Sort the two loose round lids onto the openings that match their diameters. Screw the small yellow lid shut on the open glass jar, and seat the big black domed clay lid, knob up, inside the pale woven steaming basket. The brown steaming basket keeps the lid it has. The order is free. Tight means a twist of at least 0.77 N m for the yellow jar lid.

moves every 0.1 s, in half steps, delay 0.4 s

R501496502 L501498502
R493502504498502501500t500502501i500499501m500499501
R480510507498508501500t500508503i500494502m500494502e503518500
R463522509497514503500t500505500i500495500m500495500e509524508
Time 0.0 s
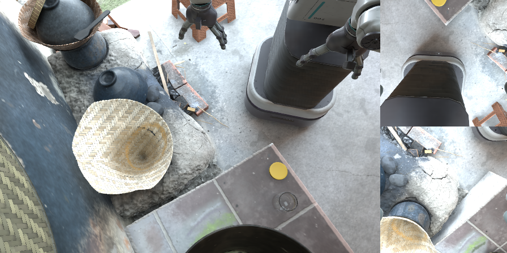C570 R497684390500600500597500476126t500425646i512574647m488574647e488656479 L586668350500600500403500524126t500575645i512426647m488426647e672623314

R444532512497518505500t500507502i500494502m500494502
R429542516497524505500t500497498i500502498m500502498
R419548517495528507500t500501499i500498499m500498499 L504496502
R415548518494528508500t500500498i500499498m500499498e520520517
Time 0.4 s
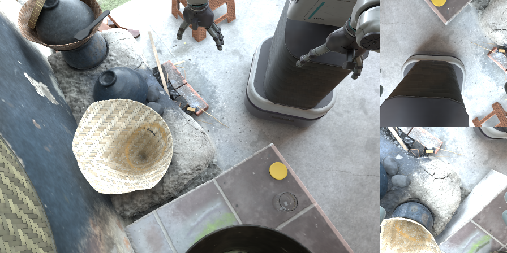C570 R494686391500600499596500472124t500429647i512571648m488571648e488658480 L586668350500600500403500524126t500575645i512426647m488426647e671623314

R415548518495528507500t500503499i500497499m500497499e512528508
R415550518495528507500t500504499i500496499m500496499
R415550518494530508500t500502501i500498501m500498501
R415550518494530508500t500512502i500491502m500491502
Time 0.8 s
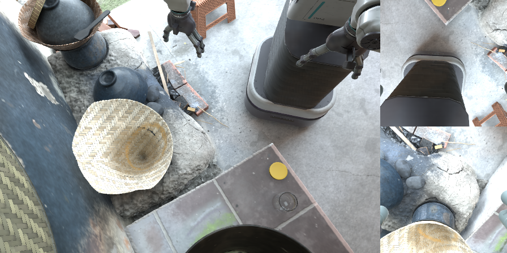C570 R475698394495600496588503452118t500432646i512567647m488567647e495663486 L586668350500600500403500524126t500575645i512426647m488426647e672623314

R415550518494528508500t500501500i500498500m500498500e496528490
R415548518495528507500t500507501i500492501m500492501e493534485
R414550517494530508500t500496499i500503499m500503499e490522485
R415550515494528508500t500497499e486510483
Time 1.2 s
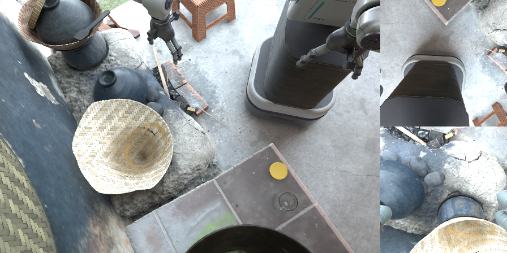C570 R458708398490599495577504436112t500435646i512564647m488564647e497666488 L586668350500600500403500524126t500575645i512426647m488426647e672624314

R415546518494528508500e480504480
R415550518495528507500t500498499e477504477
R415548515494528508500
R417550517495528507500
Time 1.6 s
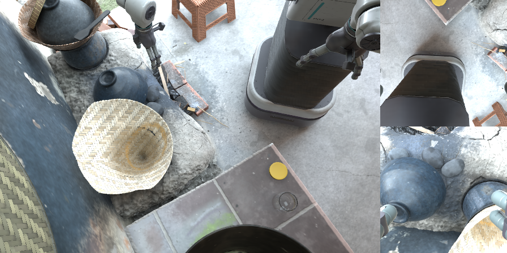C570 R439720401484599494561505421103t500439647i512559647m488559647e497671486 L586668350500600500403500524126t500575645i512426647m488426647e672624314

R415550515495530507500
R414550517495530510500
R414548517495528510500
R421542516495526507500
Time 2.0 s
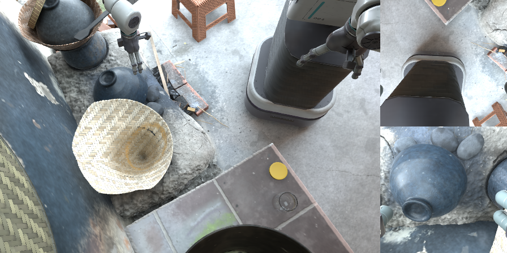C570 R420732405478597494542504409109t500436646i512562647m488562647e493672482 L586668350500600500403500524126t500575645i512426647m488426647e672624314

R430540514495524507500
R448528511495518507500
R464518507497514505500
R480508504
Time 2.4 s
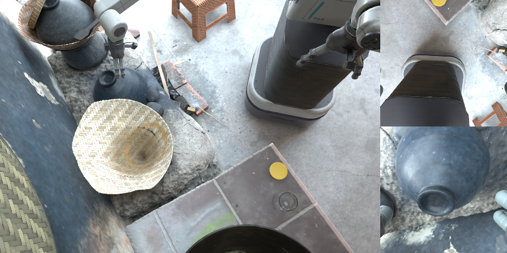C570 R400744409473596496521502402109t500436646i512562647m488562647e487674475 L586668350500600500403500524126t500575645i512426647m488426647e672624314

R493500501498502501500
R501496502
hold
hold
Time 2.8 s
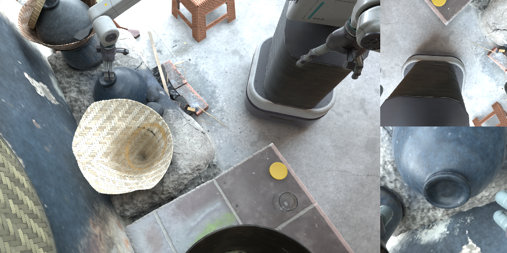C570 R389750411469595498508500400109t500436646i512562647m488562647e483675468 L586668350500600500403500524126t500575645i512426647m488426647e672624314

hold
hold
R504492502
hold
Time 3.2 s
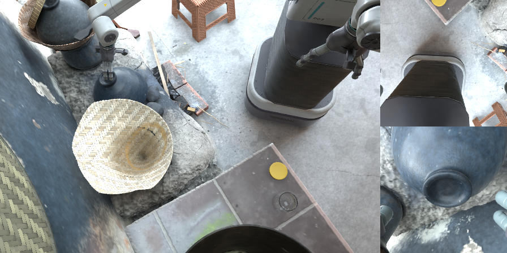C570 R389750411469595497508500400109t500436646i512562647m488562647e482675467 L586668350500600500403500524126t500575645i512426647m488426647e672624314

hold
R503496500
hold
hold
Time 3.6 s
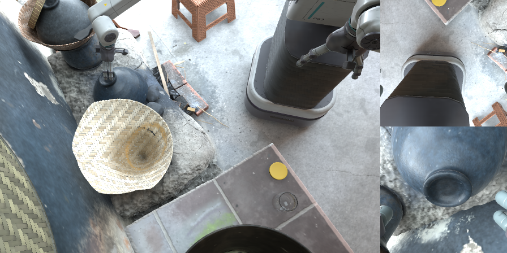C570 R389750411469595497508500400109t500436646i512562647m488562647e482675467 L586668350500600500403500524126t500575645i512426647m488426647e672624314

R496506498499500498500
R489522496497500497500
R479542494495500494500
R473556494492498494500
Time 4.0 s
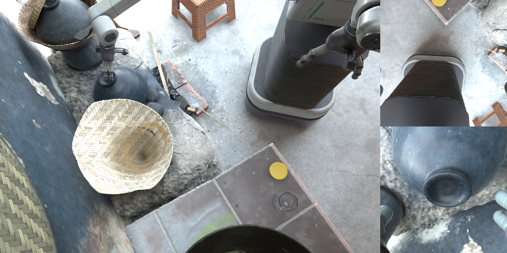C570 R389750411469595497508500400109t500436646i512562647m488562647e482675467 L586668350500600500403500524126t500575645i512426647m488426647e672624314

R471556494493498495500
R475552495495500497500
R482544497
R490536498
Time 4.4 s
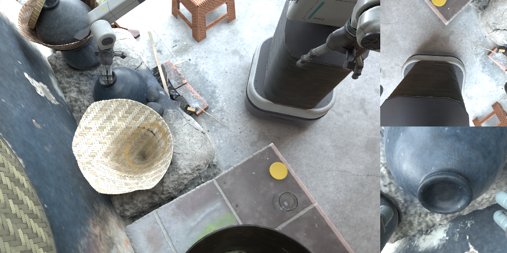C570 R386758410473596495508497400109t500436646i512562647m488562647e480676463 L586668350500600500403500524126t500575645i512426647m488426647e672624314

R496528498
R500520500
R501510502
hold
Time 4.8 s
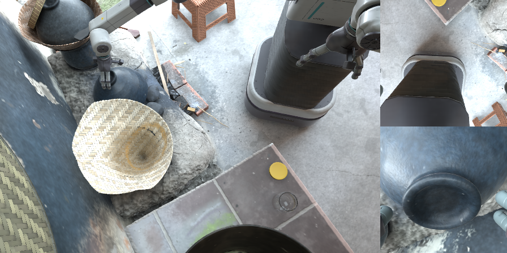C570 R380770409475596492508494401109t500436646i512562647m488562647e476682450 L586668350500600500403500524126t500575645i512426647m488426647e672624314

hold
Rt500504500i500498500m500498500
Rt500509500i500493500m500493500
Rt500513500i500489500m500489500
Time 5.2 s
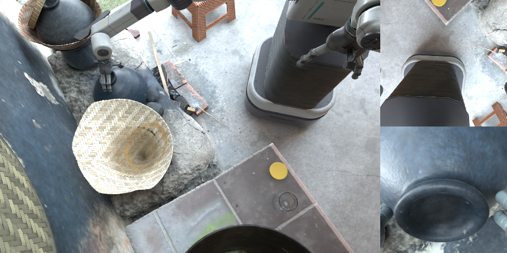C570 R379774408475596492509494401109t500436645i512562647m488562647e476684447 L586668350500600500403500524126t500575645i512426647m488426647e672624314

Ri500489500m500489500
Ri500489500m500489500
Rt500492500i500488500m500488500
Rt500499501i500497500m500498500
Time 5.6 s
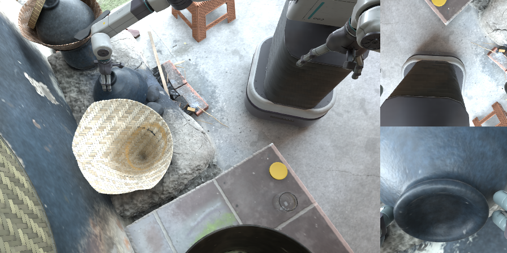C570 R379774408475596492509494401099t500442646i512558647m488558647e476684447 L586668350500600500403500524126t500575645i512426647m488426647e672624314

Rt500514501i500493500m500493500
R504496502t500529500i500488500m500488500
Rt500529498i500485499m500486499
Rt500531496i500477497m500478497
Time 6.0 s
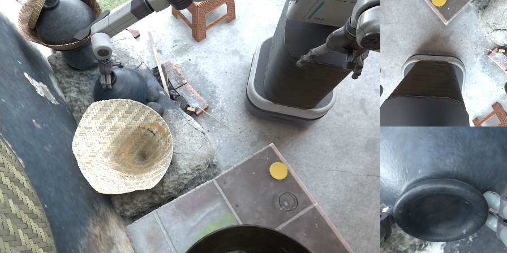C570 R379774408475596492509494401088t500442646i512546647m488546647e476684447 L586668350500600500403500524126t500575645i512426647m488426647e672624314

Ri500476497m500475496
Rt500526497i500475498m500473497
hold
hold
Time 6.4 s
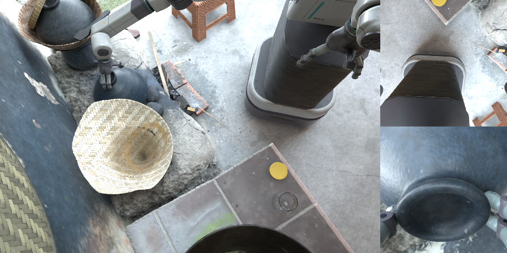C570 R379774408475596491508493401082t500449646i512548647m488549647e476684447 L586668350500600500403500524126t500575645i512426647m488426647e672624314

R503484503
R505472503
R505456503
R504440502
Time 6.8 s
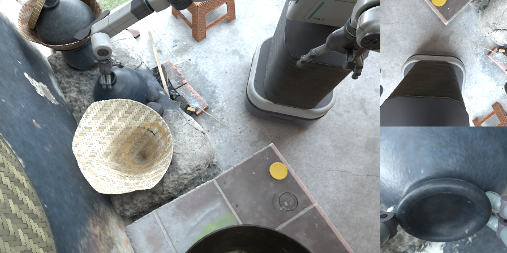C570 R379774408475596491508493401081t500450645i512548646m488549647e476684447 L586668350500600500403500524126t500575645i512426647m488426647e672624314

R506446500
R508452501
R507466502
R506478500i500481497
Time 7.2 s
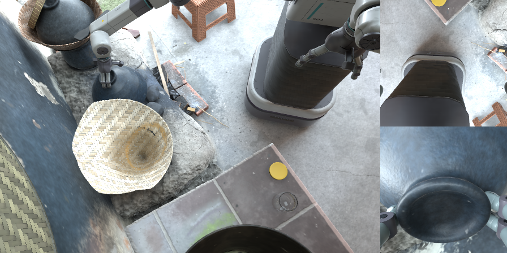C570 R379770409475596492508494401081t500450646i512547647m488549647e476682449 L586668350500600500403500524126t500575645i512426647m488426647e672624314

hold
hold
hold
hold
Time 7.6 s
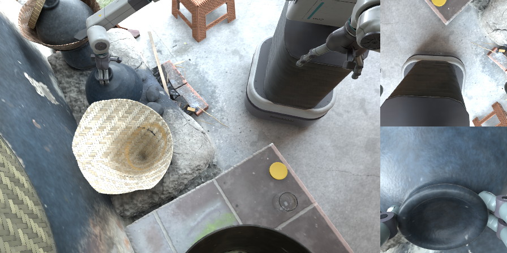C570 R380764409475596492509494401079t500450646i512543647m488549647e476677453 L586668350500600500403500524126t500575645i512426647m488426647e672624314

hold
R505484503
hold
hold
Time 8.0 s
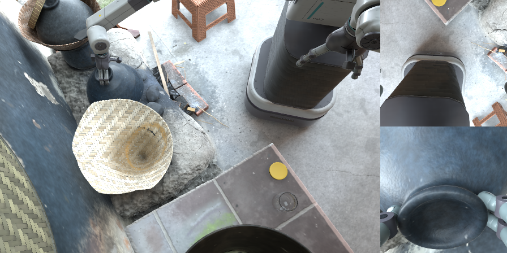C570 R380764409475596492508494401079t500450646i512543647m488549647e476677453 L586668350500600500403500524126t500575645i512426647m488426647e672624314

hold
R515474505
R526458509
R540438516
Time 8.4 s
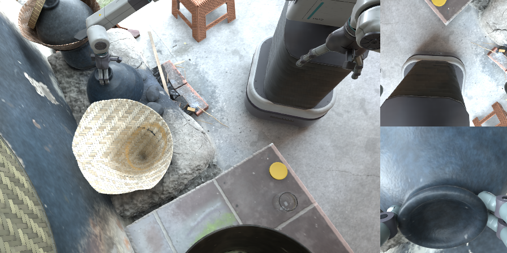C570 R380764409475596492508494401079t500450646i512543647m488549647e476677453 L586668350500600500403500524126t500575645i512426647m488426647e672624314

R548426519500500503500
R554410522501500504500
R558402524501500504500
R557394522501500504500
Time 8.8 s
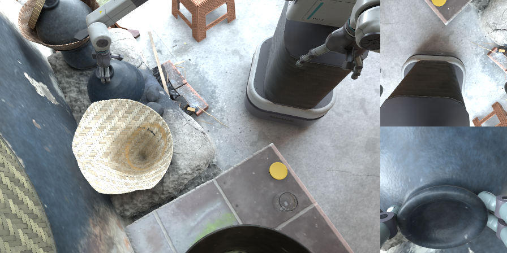C570 R383760410475596492509494401079t500450646i512543647m488549647e477676458 L586668350500600500403500524126t500575645i512426647m488426647e672624314

R552392521500498503500
R546386513501496502500
R536384508501496502500
R527382500498494501500
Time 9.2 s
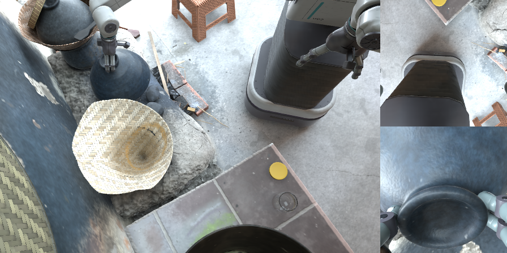C570 R395743415472596493509495401079t500450646i512543647m488549647e486673473 L586668350500600500403500524126t500575645i512426647m488426647e672624314

R520384496498492501500
R515382484500490500500
R513386470500490500500
R515400447500488500500
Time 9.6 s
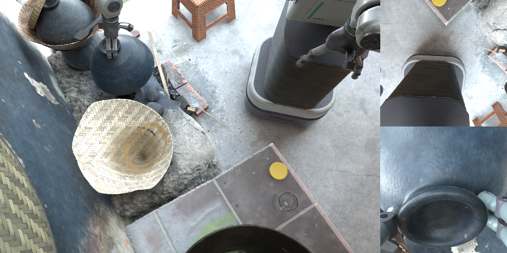C570 R403721417471595493512496401079t500450646i512543647m488549647e492670482 L586668350500600500403500524126t500575645i512426647m488426647e672624314

R518418426498484501500
R522446409498482501500
R521468399498484501500
R520486398500484500500
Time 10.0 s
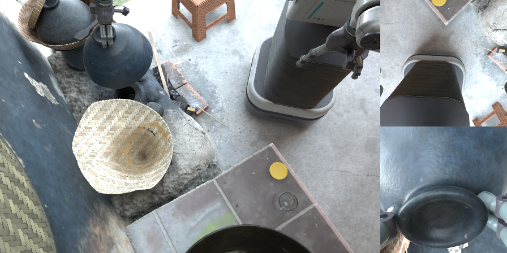C570 R406698412472596490519496402079t500450645i512543647m488549647e491666481 L586668350500600500403500524126t500575645i512426647m488426647e672624314

R521492397498484501500e464474444
R523494398500484503500e466476440
R521492399498484501500e465486432
R520494395498484501500e466488424
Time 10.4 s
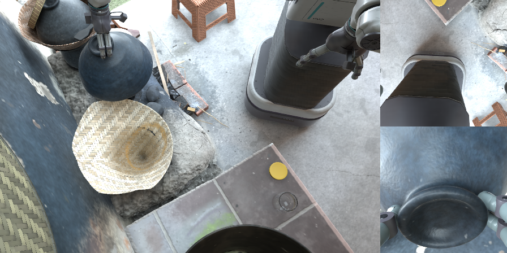C570 R409691391474596487531496405079t500450645i512543647m488549647e483663471 L586668350500600500403500524126t500575645i512426647m488426647e672624314

R521490394498484501500
R523492398498484501500
R523492395498484501500
R521494397498486501500
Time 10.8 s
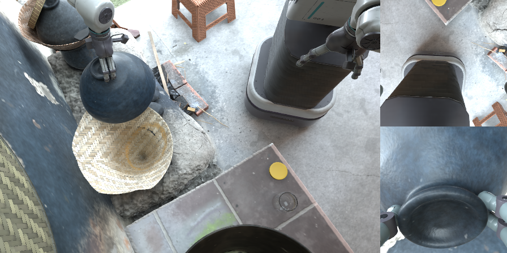C570 R413692368476596484543496410079t500450645i512543647m488549647e475659459 L586668350500600500403500524126t500575645i512426647m488426647e672624314

R521500399498486501500
R519520409498486501500
R517544422498488501500
R512568444498492501500
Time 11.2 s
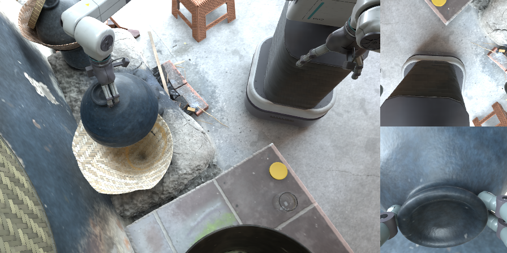C570 R417693345478596481553496415079t500450645i512543647m488549647e470655443 L586668350500600500403500524126t500575645i512426647m488426647e672623314

R508582464
R504582480e500500463
R504568489e502496472
R503542497
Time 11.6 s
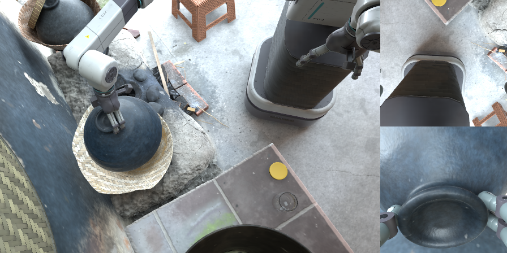C570 R420704324480596479561496421079t500450645i512543647m488549647e468651424 L586668349500600500403500524126t500575645i512426647m488426647e672623314

R504528502
R503516503
R504512505
R503506503
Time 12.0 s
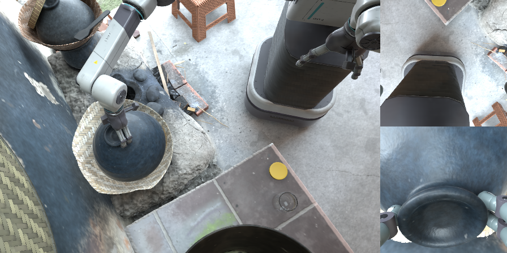C570 R421722320479596479561496421079t500450645i512543647m488549647e468651420 L586668350500600500403500524126t500575645i512426647m488426647e672623314

R503506503e500494479
hold
R505494503
hold
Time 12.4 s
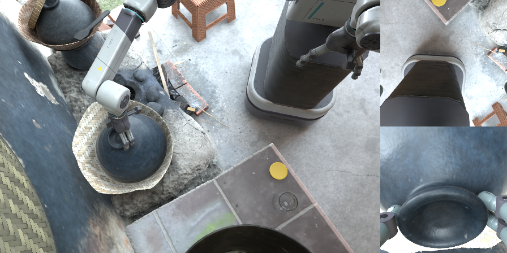C570 R421727320480595478561495421079t500450645i512543647m488549647e468652419 L586668350500600500403500524126t500575645i512426647m488426647e672623314

hold
hold
hold
hold
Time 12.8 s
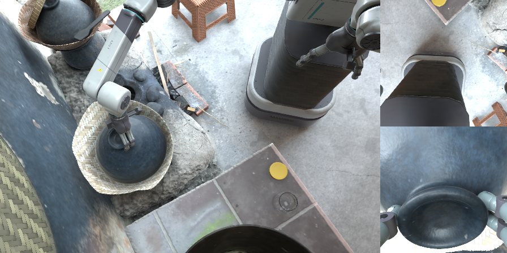C570 R420729320479595478561495421079t500450645i512543647m488549647e468651418 L586668350500600500403500524126t500575645i512426647m488426647e672623314

R504498502t500516500i500490500m500484499
Rt500503500i500498500m500497500
Rt500499500i500501500m500501500
Rt500499500i500501500m500501500
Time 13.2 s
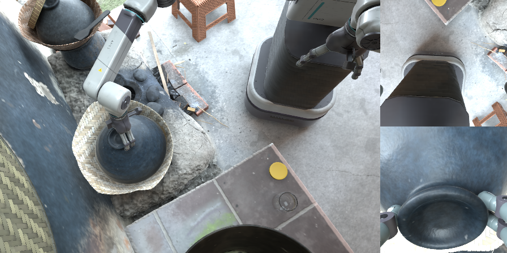C570 R420729320479595478561495421079t500450645i512543647m488549647e468651418 L586668350500600500403500524126t500575645i512426647m488426647e672623314

Rt500499500i500502500m500502500
R503496503t500499500i500503500m500503500
Rt500494500i500511500m500508500
Rt500489500i500515500m500512500
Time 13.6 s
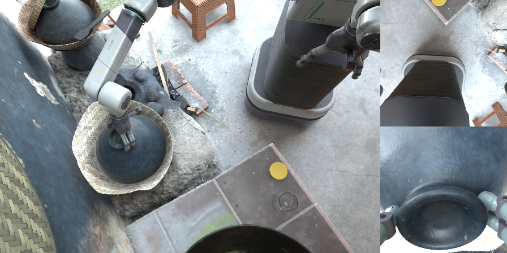C570 R421729320479595478561496421083t500447645i512544647m488550647e468651418 L586668350500600500403500524126t500575645i512426647m488426647e672623314

Rt500489500m500508500
Rt500495500
Rt500501500
Rt500502500
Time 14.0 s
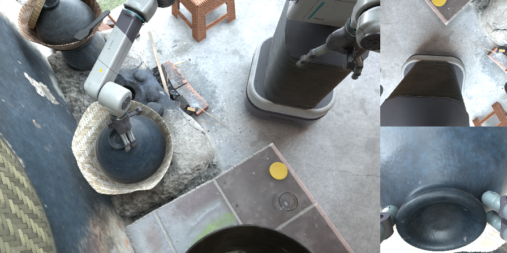C570 R421729320479595478561496421093t500443645i512551647m488555647e468651418 L586668350500600500403500524126t500575645i512426647m488426647e672623314

hold
Ri500501500
R503488503t500496500i500505500m500504499 L502502499500496500500t500499500i500501500m500501500
R507474508t500495500i500506499m500505499 L502516493500486500500t500494502i500505502m500505502
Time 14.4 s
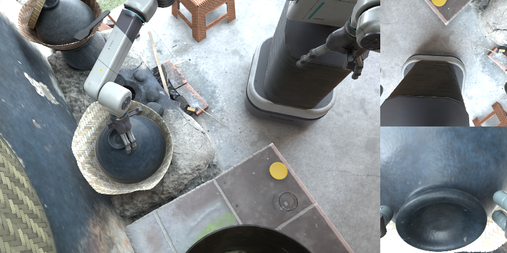C570 R421729320479595478561495421106t500437645i512560647m488561647e468651418 L586668350500600500403500524126t500575645i512426647m488426647e672623314

R515456514 L502536485500472500500t500496500i500504500m500504500
R525440523i500502500 L503554476498458501500t500494502i500505502m500505502
R540434531500498500500m500501500 L501568470498448501500t500502499i500499499m500499499
R563436538497494500500 L501584465500438500500t500499500i500499500m500499500
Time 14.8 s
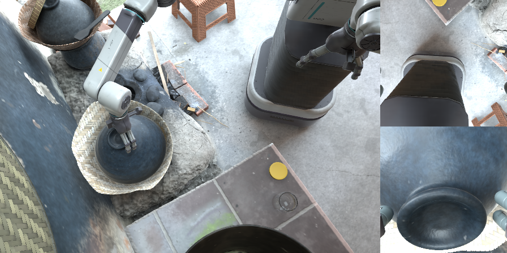C570 R421728320479595478561495421110t500436645i512563647m488563647e468651418 L586669349500600500402500522126t500574646i512427647m488427647e672623314

R578454535494488500500 L501588462500434500500t500493502i500505501m500505501
R592480521490478498500 L501590459498432501500t500498499i500502499m500502499
R602502504487470498500 L501592459498430501500t500498499i500502499m500502499e506530492
R605512499485466498500 L501592459500430500500t500500498i500501499m500501499e503532492
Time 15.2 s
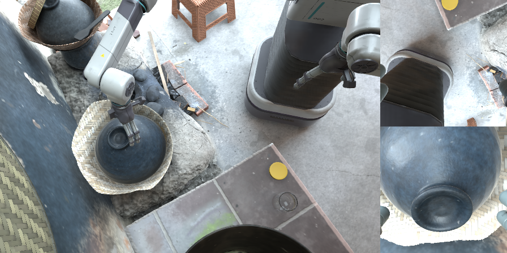C570 R428716325479595477562495422116t500433645i512566647m488566646e468651427 L586683343500600500401500487123t500571647i512430648m488430648e674627312

R605514499485466498500 L501590459500430500500t500498499i500503499m500503499e496536493
R605516499483464496500 L501592459500430500500t500497500i500504500m500504500
R590514496486470496500 L502578466498442501500i500501500m500501500
R547506499493484498500 L501540483498470501500t500492501i500505501m500505501
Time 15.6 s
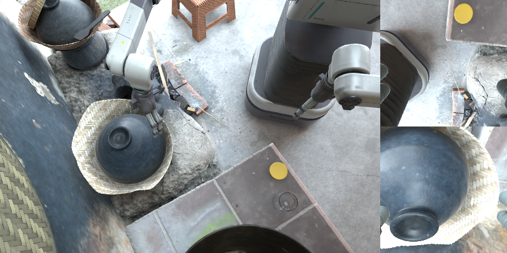C570 R448714328485593466575489435116t500433645i512566647m488566646e469656440 L586703334500600500420500440116t500567646i512433647m488433647e676634310

Lt500501500i500501500m500501500
Re500510494 Lt500499500i500502500m500502500
L503496503500500500500t500492501i500507501m500507501
Re500518494 Lt500500499i500500499m500500499
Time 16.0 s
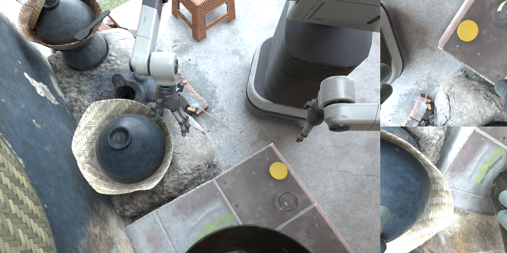C570 R468717327495589454588482455116t500433645i512566647m488566646e471661448 L586722326500600500455501411110t500564646i512436647m488436647e676642308

hold
Re501520492 Li500496499m500496499
Re502526493
Re502524493 Lt500501500
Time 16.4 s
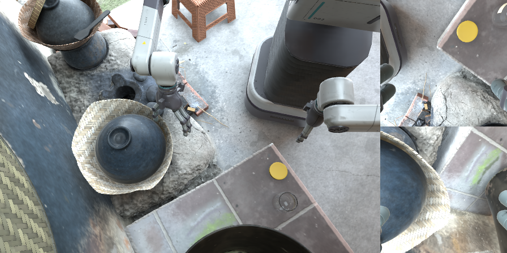C570 R468717327496589454588481456116t500433645i512566647m488566646e472664448 L586722326500600500456500410100t500558647i512441648m488441648e676643308

Re502524493
Re503528492
Re506534492
Re509542486
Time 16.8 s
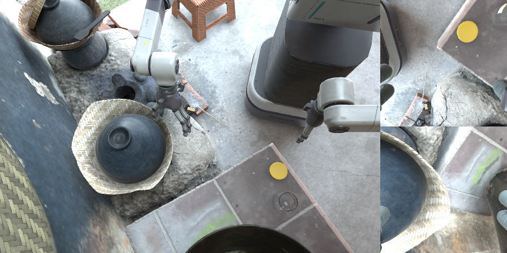C570 R468717326496589454588481456116t500433645i512566647m488566646e473670448 L586722326500600500456500410107t500562645i512438647m488438647e676643308

Re512548487
Re515550484
Re518554481
Re520556477
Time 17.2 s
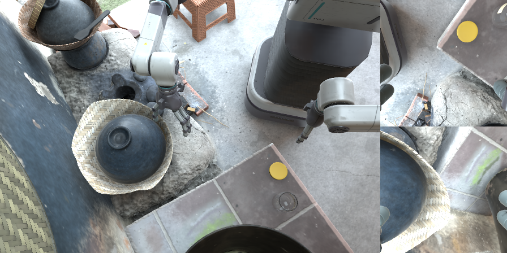C570 R468717326496589454588481456116t500433645i512566647m488566646e474678447 L586722326500600500456500410108t500563645i512438647m488438647e676643308

R515500502497496500500e524558482 L502510496500492500500t500498500i500501500m500501500
R552510499490484501500e528552499 L501544480500464500500t500494501i500504501m500504501
R587522499484472500500e534546515 L501578465498440501500t500499500i500501500m500501500
R599530498482468500500 L501592459498432501500t500496501i500503501m500503501
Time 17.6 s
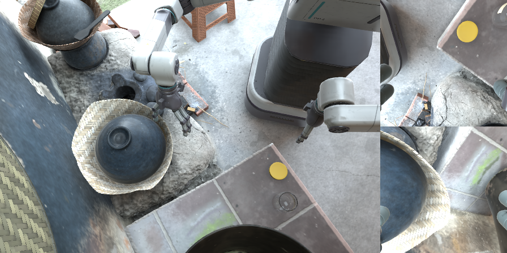C570 R468717327496589454588481456116t500433645i512566647m488566646e478690444 L586722326500600500456500410108t500563645i512438647m488438647e676642309

R598534500482470500500 L500590460500432500500t500493501i500505501m500505501
R596542501481472503500 L500592460500430500500t500491501i500506501m500506501
R594546501481474503500 L501592459498432501500t500504499i500498499m500498499
R594552501480474504500 L503596460498434501500i500496499m500496499e481552503
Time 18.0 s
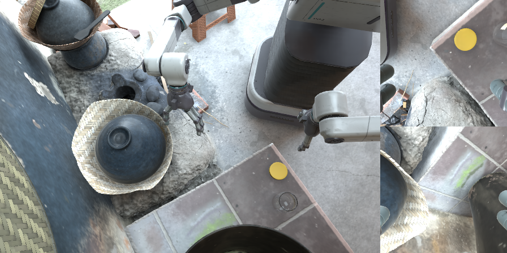C570 R481721326503585447593478471116t500433645i512566647m488566646e485702445 L585734320500600500486500401102t500560646i512440647m488440647e675647308

R588554500480476504500 L501594465498442501500i500496499m500496499
R585558503480478504500 L499596472498454501500
R583562504478478506500 L502598477500468500500
R583564504478480506500 L501598486500480500500
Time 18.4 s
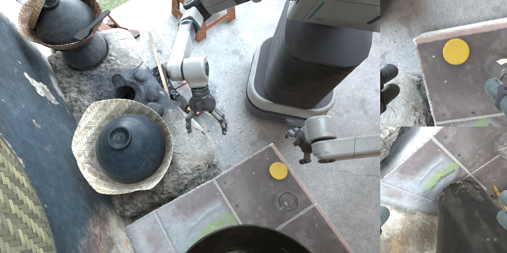C570 R502731325513577437597478494116t500433645i512566647m488566646e494710452 L585755311500600500537500407096t500556646i512443647m488443647e672658308

R583566504478480506500 L502596490498490501500
R582566503478480506500 L500586494
R579564503478480506500 L502570496
R579562503481480506500 L502548499
